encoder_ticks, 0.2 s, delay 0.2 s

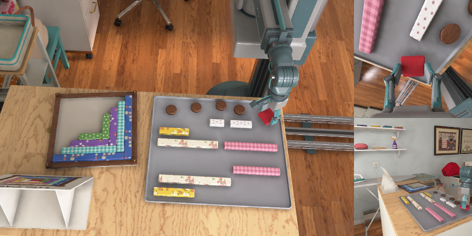R joints -94 88 6 9 0 -88 64, 19 474 47, 0 0 -100, 49 -87 0, 55. Torso joints 660. Camera 373 1256 1220, -1 -54 -84, -100 -3 3
982,3051,6,9,2048,1043,2780,55,660

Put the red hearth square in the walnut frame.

1113,3089,17,19,2047,1010,2694,45,660
